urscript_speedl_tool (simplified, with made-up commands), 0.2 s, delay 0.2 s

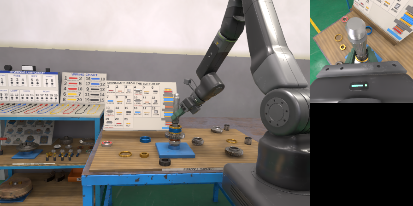R 104 220 1008, -61 70 37, 52 0 85, 35. Base. Camera 403, 1 16 99, 100 -3 0

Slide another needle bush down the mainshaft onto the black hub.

speedl(in_tool([-0.011, -0.003, 0.014, 0.00, 0.00, 0.00]), a=5)
rq_move(202)
set_base([0.000, 0.000, 0.00])
